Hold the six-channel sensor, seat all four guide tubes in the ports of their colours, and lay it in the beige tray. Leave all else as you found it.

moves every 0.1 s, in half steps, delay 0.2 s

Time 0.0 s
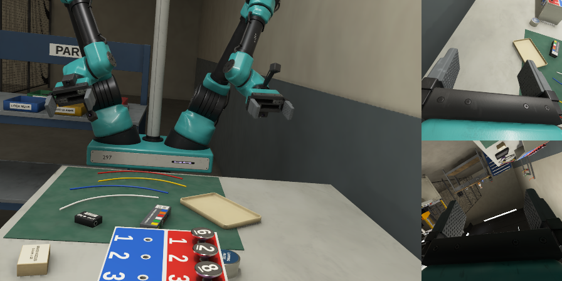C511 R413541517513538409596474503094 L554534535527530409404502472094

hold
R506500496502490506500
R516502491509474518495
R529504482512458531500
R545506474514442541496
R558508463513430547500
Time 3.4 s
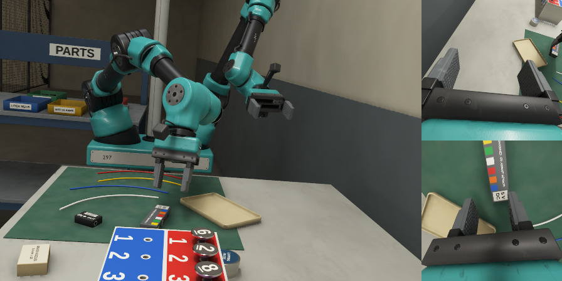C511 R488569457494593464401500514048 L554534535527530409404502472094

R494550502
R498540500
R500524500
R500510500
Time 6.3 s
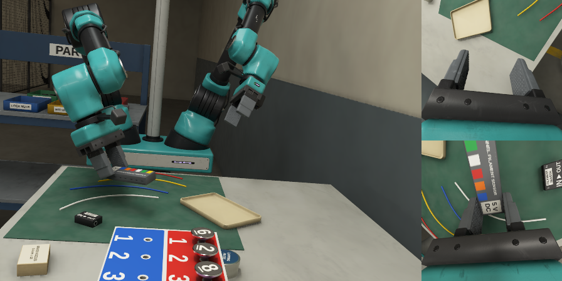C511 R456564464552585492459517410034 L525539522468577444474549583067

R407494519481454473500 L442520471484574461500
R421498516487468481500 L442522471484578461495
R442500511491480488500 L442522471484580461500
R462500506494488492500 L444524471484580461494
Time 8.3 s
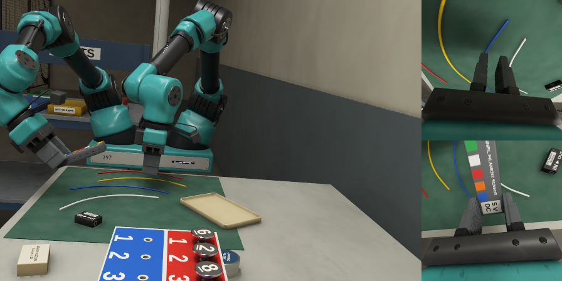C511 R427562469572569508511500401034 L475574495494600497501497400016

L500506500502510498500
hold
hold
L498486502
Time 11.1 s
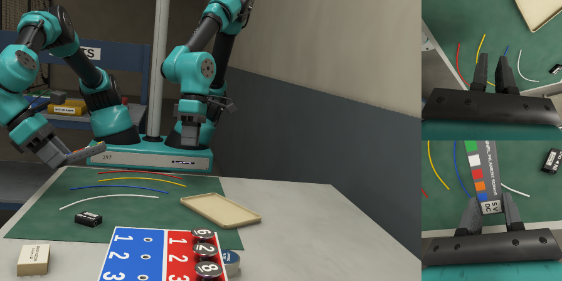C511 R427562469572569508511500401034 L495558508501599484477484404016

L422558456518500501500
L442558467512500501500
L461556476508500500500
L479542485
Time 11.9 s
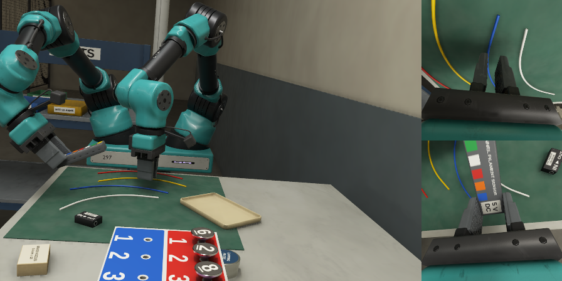C511 R427562469572569508511500401034 L473577495501600500477500403016

hold
L498486502
L500470506
L515452515492500500500
L537440524484500501500
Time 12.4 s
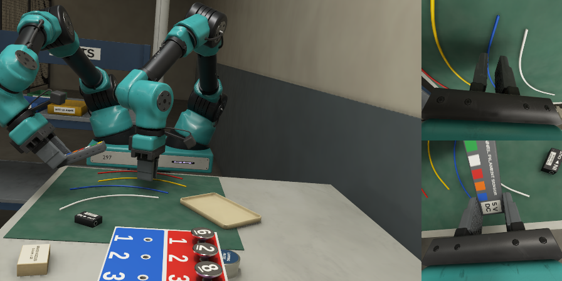C511 R427562469572569508512500401034 L473577495500600500477500403016

L568442534478500499500
L594456543474500499500
L611468548474498499500
L611480548478500499500
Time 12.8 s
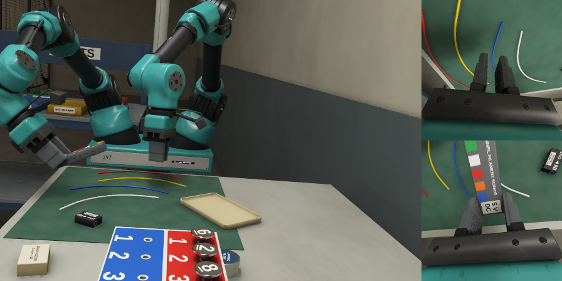C511 R427562469572569508512500401034 L481565500501599489477490403016

L598490541484500499500
L584496534490500501500
L559498525494500500500
L537498516
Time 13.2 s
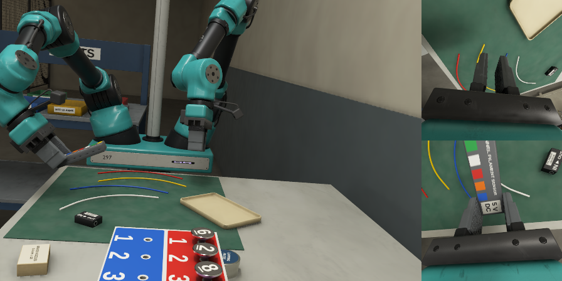C511 R427562469572569508512500401034 L505560511502596473477474406016

L518500507
hold
hold
L492488502
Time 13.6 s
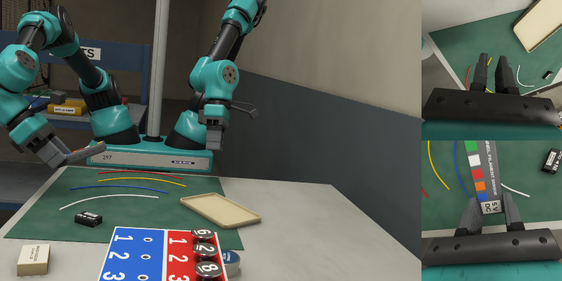C511 R427562469572569508511500401034 L514560515501595470477471407016

L478478503
L451478491508500500500
L425488476516500499500
L402508459522500501500
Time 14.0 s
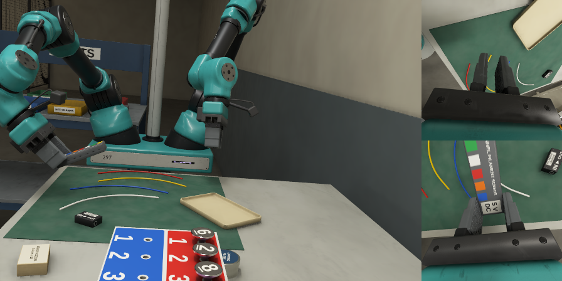C511 R427562469572569508512500401034 L512557515502595470477471407016

L395528449524500501500
L397546445524500501500
L405558445522500501500
L421568452518500501500
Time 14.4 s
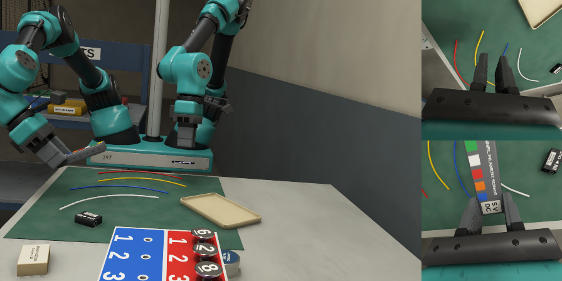C511 R427562469572569508511500401034 L492559506501599485477485404016

L444566465514500501500
L469554480
L485538491
L496518496
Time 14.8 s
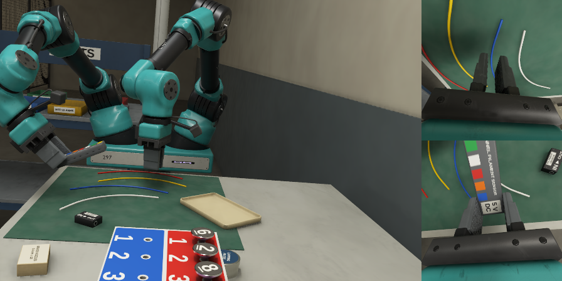C511 R427562469572569508511500401034 L475572496500600499477500403016

L500506500
hold
hold
L502502502
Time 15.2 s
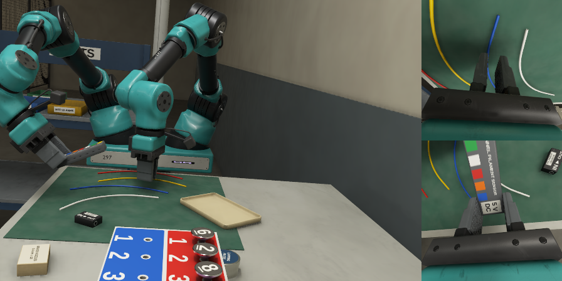C511 R427562469572569508511500401034 L473578495500600500477500403016

L506508502
L508516504500502500500
L508522506
L506526504
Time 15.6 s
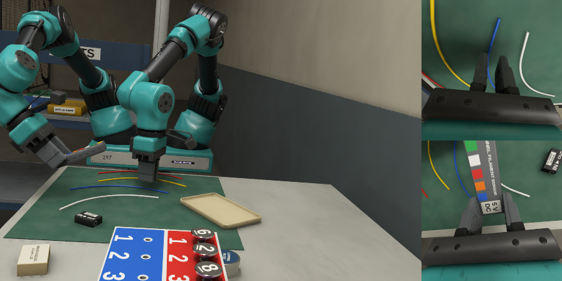C511 R427562469572569508511500401034 L474579495500600500477500403016

L504526502
L500520502
L500510500
L500504500
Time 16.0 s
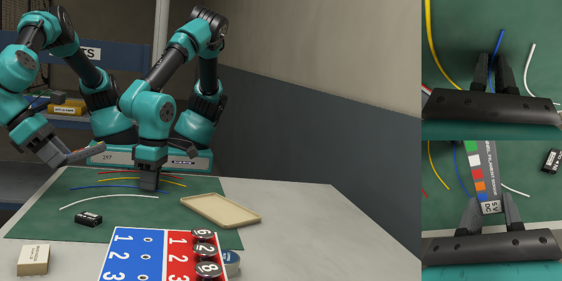C511 R427562469572569508511500401034 L475584496500600500477500403016

hold
L500504500500500500484
hold
hold
hold
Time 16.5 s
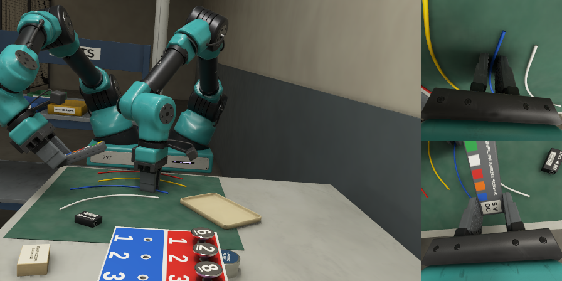C511 R427562469572569508512500401034 L475585496500600500477500403009

hold
hold
hold
hold
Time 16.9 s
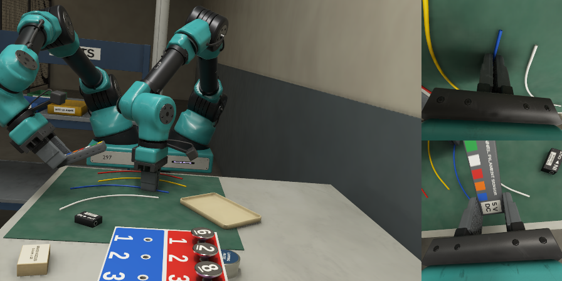C511 R427562469572569508512500401034 L475585496500600500477500403003

hold
L498488500
L496470502500504500500
L484444507500518500500
L471424514500536500500
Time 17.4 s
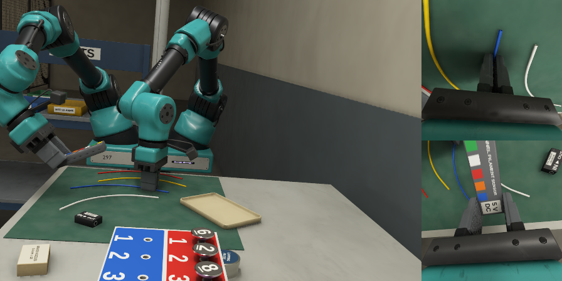C511 R427562469572569508512500401034 L475584496500600500477500403003

L451412519498560504500
L433414522498578508500
L419428518495586516500
L408446509489586525500
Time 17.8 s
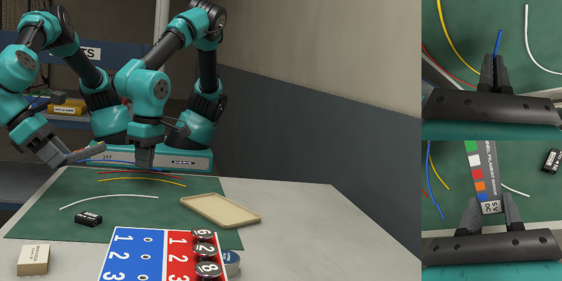C511 R427562469572569508512500401034 L469569498499600499451499413003

L400470493485582529500
L393490476483576529500
L408514461485554523500
L427530454491530515500
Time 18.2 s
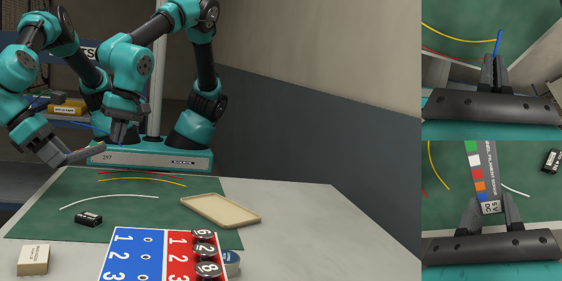C511 R427562469572569508512500401034 L449556500482598497409482461003

L454532460496512508500
L475524473
L491512486
hold
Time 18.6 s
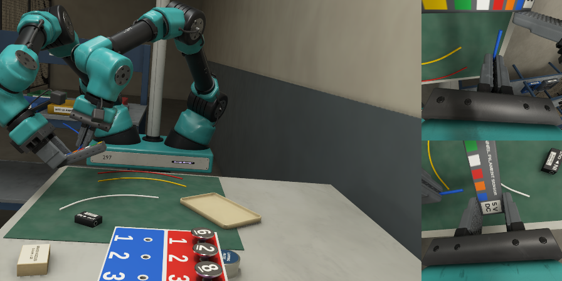C511 R427562469572569508511500401034 L432561491470595497405470490003

hold
hold
L502502494
L501500488
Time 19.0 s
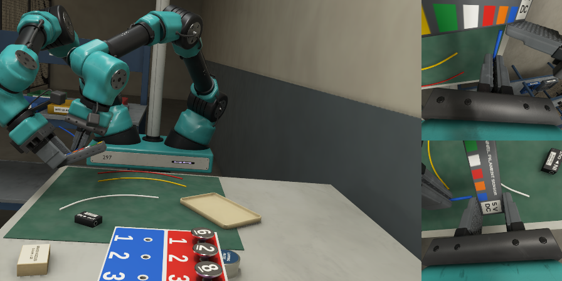C511 R427562469572569508512500401034 L431562489469595497406469489003

L501500488
L500500492
L500500492
L500500492
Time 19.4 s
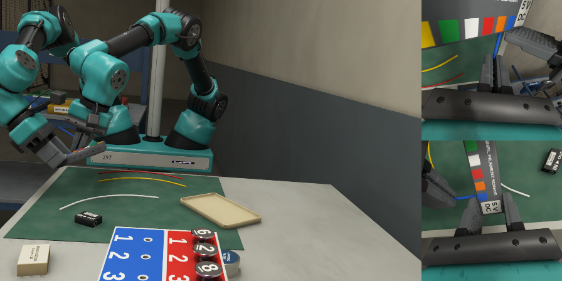C511 R427562469572569508511500401034 L431562487469595497406469489003

L502500494
hold
hold
hold
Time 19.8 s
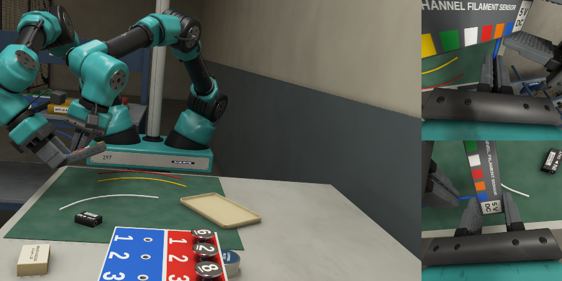C511 R427562469572569508511500401034 L431562486469595497406469489003

L500500494
L501500488
L501500484
L501500484
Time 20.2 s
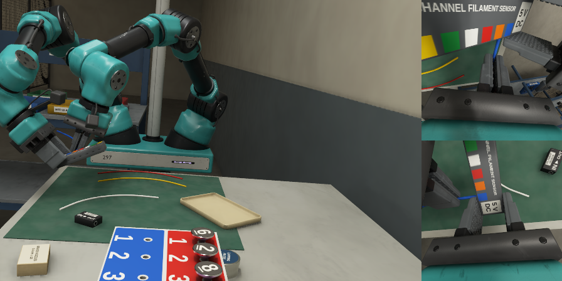C511 R427562469572569508511500401034 L432562486469595497406469489003

L503500484500500500500
L503498486
L503500488498500500500
L503502490
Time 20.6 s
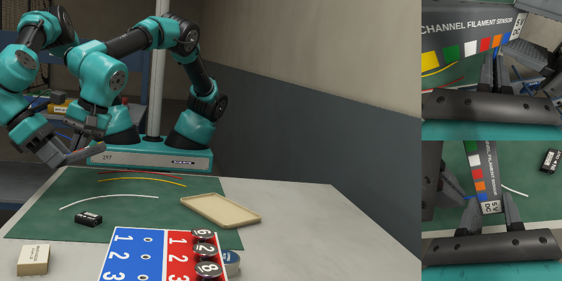C511 R427562469572569507510499401034 L432562483469595498405469489003

hold
L502500492
hold
hold
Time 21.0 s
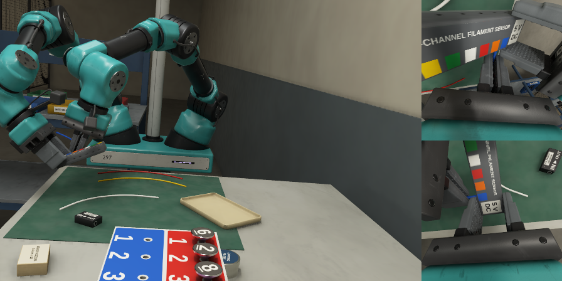C511 R428562469572569507510499401034 L432563482469595498405469490003

L500498500
L500500506498498500500
L499500512498498500500
L499500514
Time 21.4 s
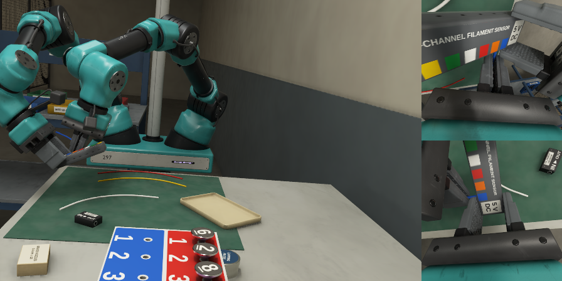C511 R427562469572569507511499401034 L432562482469595498405469490003

L499498510
L500500504
hold
hold
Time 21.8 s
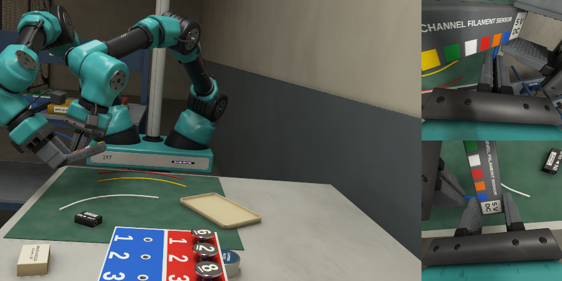C511 R427562470572569508512500401034 L432562484469595496406469489003

hold
L500500502500500500510
L500500502500500500509
hold
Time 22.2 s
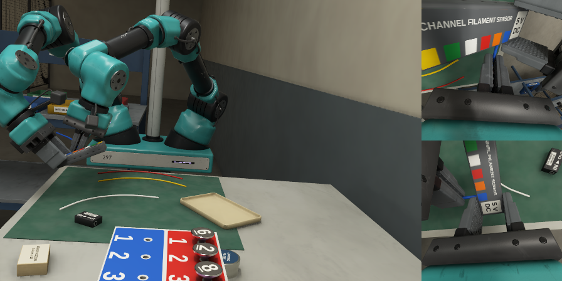C511 R427562470572569508512500401034 L432562484469595497406469489003

hold
L500498500
L506490506
L515482513500498500504
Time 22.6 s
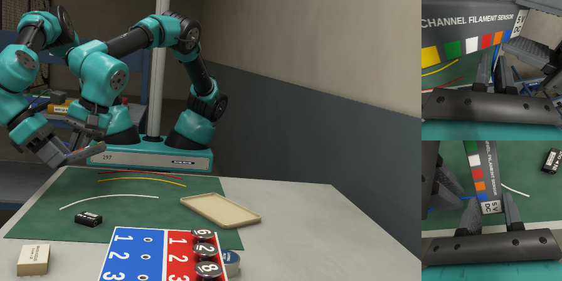C511 R427562469572569508511500401034 L432562484469595497406469489012

L534480528504486496500
L552482543510472491500
L571492558513460489500
L586504568513450485500
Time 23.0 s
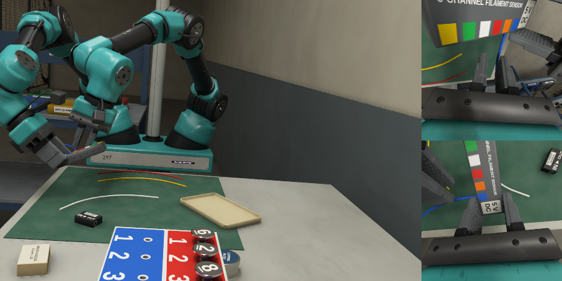C511 R427562469572569508512500401034 L436559488470595496406470484016

L592516571513446483500
L592524573513446483500
L590532571511446485500
L588538571509444485500
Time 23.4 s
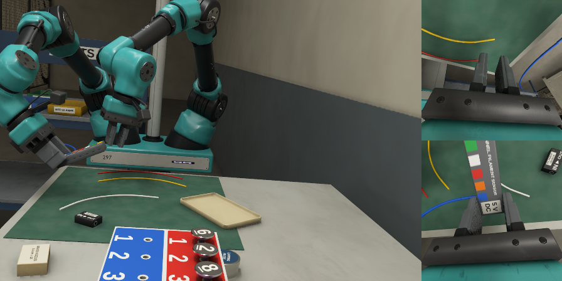C511 R427562469572569508512500401034 L450559501479598497413480454016

L586548568507444484500
L579552562505446484500
L565554551503454488500
L546554538502464492500
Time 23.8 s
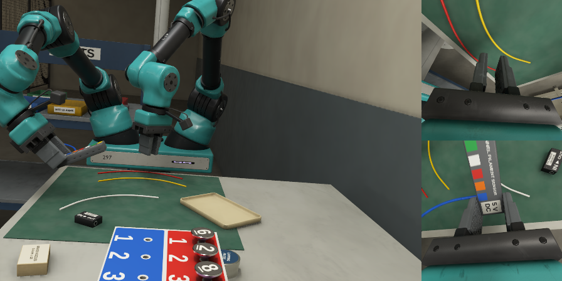C511 R427562469572569508512500401034 L472569519493600499443495418016

L529546522502480496500
L513530509
L504516502
hold
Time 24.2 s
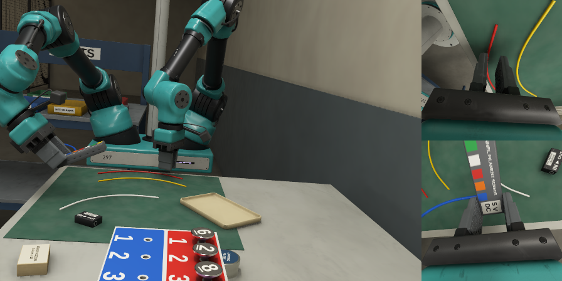C511 R427562469572569508511500401034 L483580528500600500467500406016

L500500500
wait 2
L498502502
L498506504
L498510504
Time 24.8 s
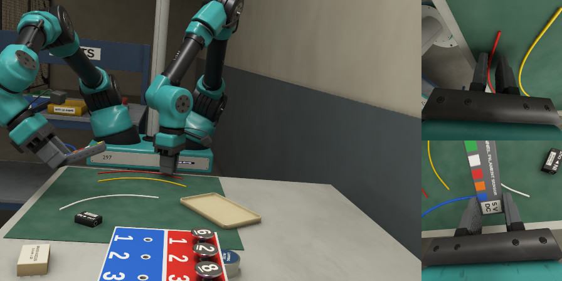C511 R427562469572569508512500401034 L483582528500600500467500406016

L498514502500502500500
L498512502
L500508500
hold
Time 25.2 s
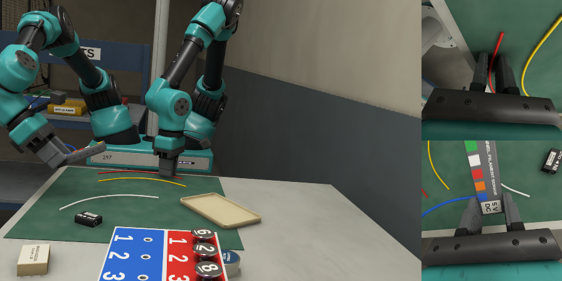C511 R427562469572569508511500401034 L483584529500600500466500406016

hold
hold
L500502500500500500484
hold
hold
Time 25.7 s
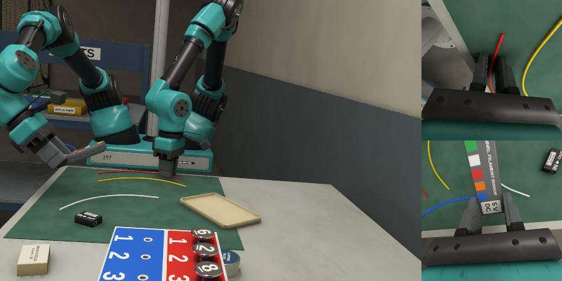C511 R427562469572569508512500401034 L483585529500600500466500406015

hold
hold
hold
hold
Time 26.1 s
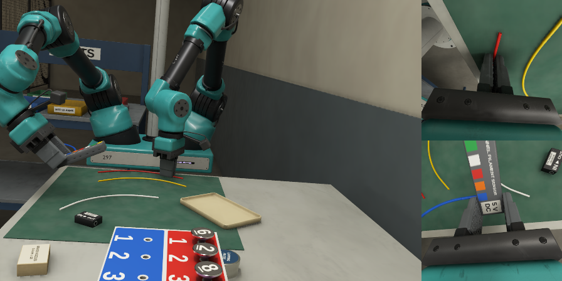C511 R427562469572569508511500401034 L483585529500600500466500406003

hold
L500488500
L498470498
L494442496
L488420493
L471406481500504500500
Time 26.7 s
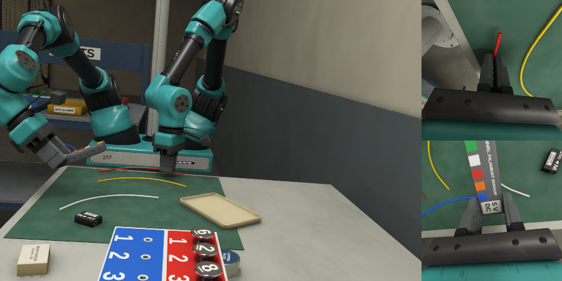C511 R427562469572569508512500401034 L483582529500600500466500406003

L454402470500512500500
L434414455500532502500
L417436442500554506500
L404462431497572514500
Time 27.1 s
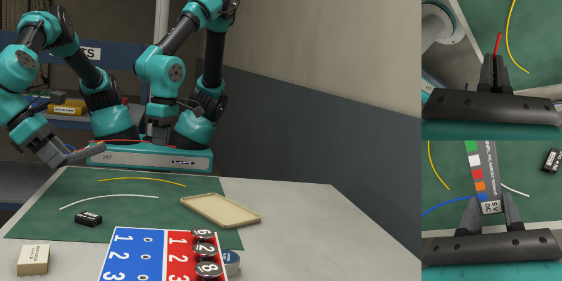C511 R427562469572569508512500401034 L475559523500600499459499409003

L400484427493578524500
L402502425487578529500
L408514425483576529500
L422524428483564525500
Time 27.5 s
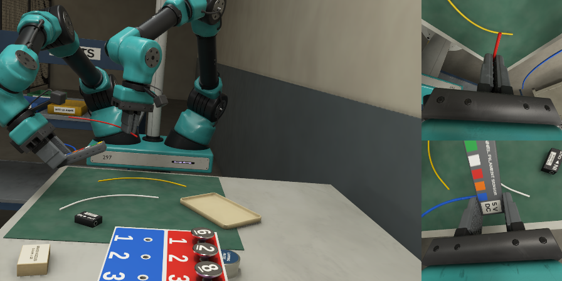C511 R427562469572569508511500401034 L454552508486599499418488444003

L440530433485548521500
L463526448491528515500
L482520465496510506500
L495512480
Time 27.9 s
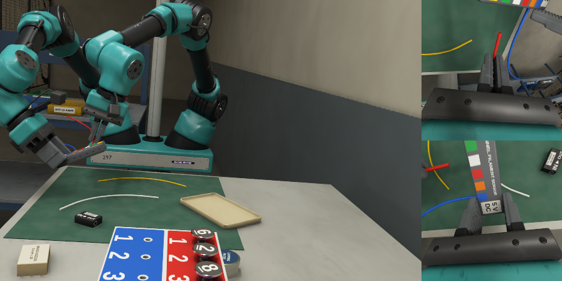C511 R427562469572569508511500401034 L440556494470596498406471483003

hold
hold
hold
hold
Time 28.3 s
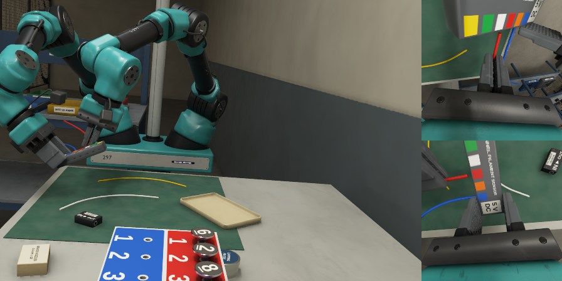C511 R427562469572569508512500401034 L438559489468595498406468488003

L500500496
L502500492
L501502490
L499502490
L500500492
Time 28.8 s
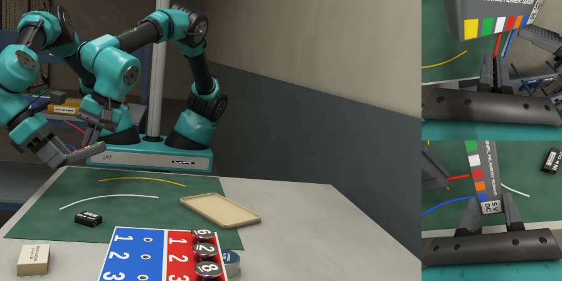C511 R427562469572569508511500401034 L438559488468595498406468487003

L502500492
hold
hold
hold
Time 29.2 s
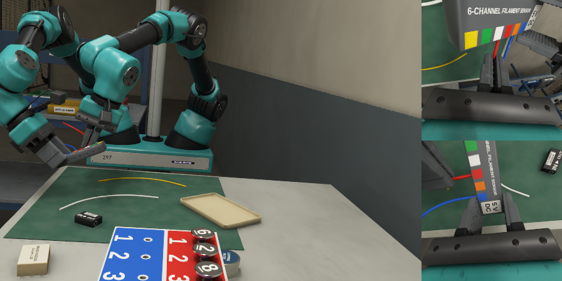C511 R427562469572569508511500401034 L438559486468595498406468487003

hold
hold
L502498492
L503498486500502500500
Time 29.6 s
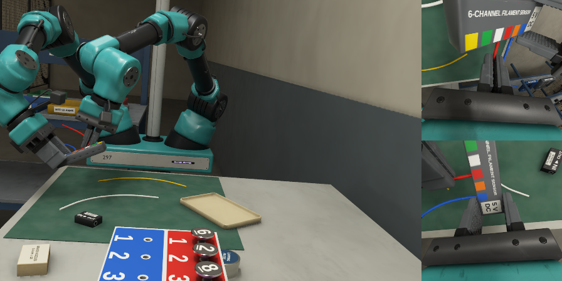C511 R427562469572569508511500401034 L438559486468595498406468487003

L503500484
L501500484500502500500
L501500486
L503498486
